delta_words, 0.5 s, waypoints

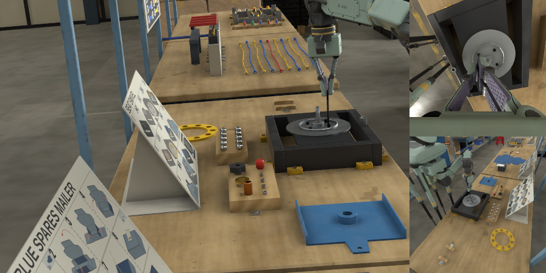R 301 433 1762, 4 100 -1, -95 4 30, 4. Base. Camera 614, -3 29 96, 100 9 0

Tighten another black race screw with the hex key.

R down 3 cw 19 close 4
